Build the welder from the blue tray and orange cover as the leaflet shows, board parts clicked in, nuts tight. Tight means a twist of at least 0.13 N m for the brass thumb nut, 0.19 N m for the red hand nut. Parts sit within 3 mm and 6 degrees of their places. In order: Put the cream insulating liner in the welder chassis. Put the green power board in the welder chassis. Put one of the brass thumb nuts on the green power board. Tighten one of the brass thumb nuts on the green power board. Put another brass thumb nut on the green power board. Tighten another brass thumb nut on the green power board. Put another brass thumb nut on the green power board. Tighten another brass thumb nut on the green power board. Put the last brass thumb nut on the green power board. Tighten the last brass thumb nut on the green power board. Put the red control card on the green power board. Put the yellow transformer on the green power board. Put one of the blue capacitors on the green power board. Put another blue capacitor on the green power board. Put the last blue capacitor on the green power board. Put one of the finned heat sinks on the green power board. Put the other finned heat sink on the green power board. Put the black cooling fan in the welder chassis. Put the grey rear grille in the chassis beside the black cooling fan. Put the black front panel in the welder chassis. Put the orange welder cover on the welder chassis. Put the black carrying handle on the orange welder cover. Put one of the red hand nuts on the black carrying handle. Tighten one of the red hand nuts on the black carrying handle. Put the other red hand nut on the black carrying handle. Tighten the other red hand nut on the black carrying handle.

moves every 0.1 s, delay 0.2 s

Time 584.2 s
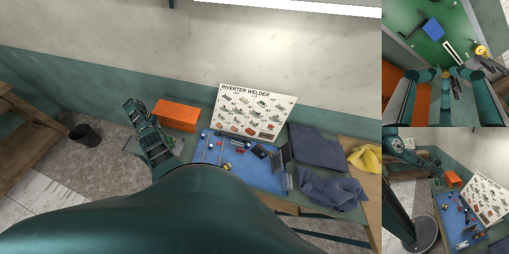C558 R435681356486599502401486498018t500483651i515509651m485508652e463616300

hold
hold
Rm500500499
hold
hold
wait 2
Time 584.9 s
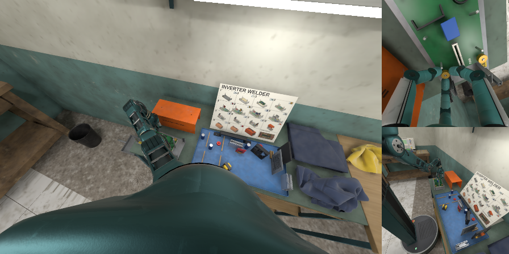C558 R435681356486599498404486476018t500483651i515509651m485509651e464618298

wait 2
R500500500500501500500t500501501i499499501m501499501
R499500500500502500500t500501500i498499499m502499499
R499500500500502500500t500504498i493496497m507496497
R500500499500504500500t500509496i488493494m512493494
R500499499500515500500
R500499499500525500500t500506497i492495496m508495496
R500499500500518500500t500502499i498499499m502499499
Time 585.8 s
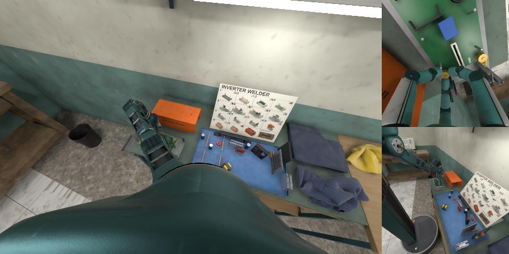C558 R435681356486599499403486480014t500484651i513507651m487508651e464618298

Rt500499500i501501500m499501500
Rt500498500i502501500m498501500
R500500500500496500500t500499501i500500501m500500501
R500500500500484500500t500504499i494497498m506497498
R500500500500475500500t500508497i489494495m510494495
